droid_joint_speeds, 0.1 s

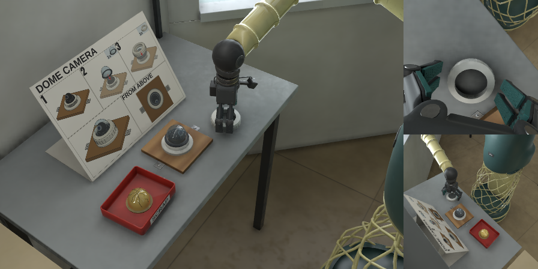R joints 105 25 70 108 99 74 -124, 666 35 17, 0 0 -100, -39 92 0, 112. Torso joints 570. Camera 191 935 1017, 37 -58 -73, -85 -52 -1

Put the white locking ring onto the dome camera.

[0.01, -0.02, -0.02, 0.00, -0.02, 0.01, 0.06, 0.00, 0.000]
